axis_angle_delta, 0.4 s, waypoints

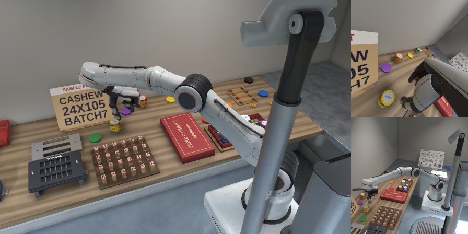R 659 359 107, -1 -2 -100, 42 -91 2, 33, tips 21 28 177, 21 104 178, 9 62 105, -14 57 94, -30 55 85. Camera -435 537 914, 74 -29 -61, -35 -93 1

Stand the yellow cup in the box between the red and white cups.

position: 2.0 5.3 -0.5; rotation: 0.14 -0.06 0.99 6.1; gripper: 3.3; thumb: 0.0 0.0 0.0; index: 0.0 0.0 0.0; middle: 0.0 0.0 0.0; ring: 0.0 0.0 0.0; little: 0.0 0.0 0.0
